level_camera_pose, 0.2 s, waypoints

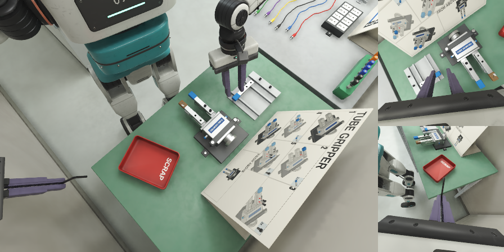R -328 561 39, 55 82 15, 25 0 -97, 4. L 168 595 349, 23 95 -23, -93 14 -35, 36. Base. Camera 703, 2 94 34, 100 -3 0
R418640260555582515525500403004 L542649337523595477407514465036 B500500500

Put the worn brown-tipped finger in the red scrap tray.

R418641260555582515525500403000 L522649330534588467419509442036 B499500500
